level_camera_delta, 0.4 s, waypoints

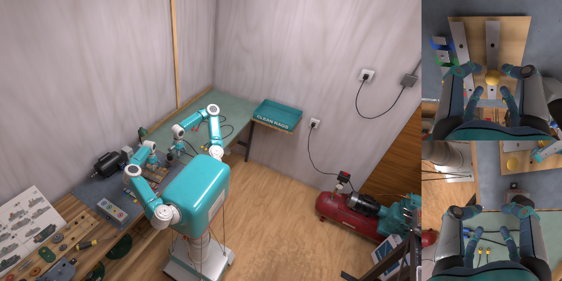R -191 1214 1247, -5 100 -1, -21 0 98, 48, tips 0 -31 123, 30 0 123, 0 30 123, -31 0 123. L -369 1306 1192, 0 100 -1, -32 1 95, 50, tips 0 32 123, 32 0 123, 0 -32 123, -32 0 123. Base. Camera 2226, 2 65 76, 100 -4 0

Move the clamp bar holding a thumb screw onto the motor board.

R500500500500500500499i500500500m500500500r501500500 L501506499500500500501t500500500i500500500m500500500r500500500 B500500500
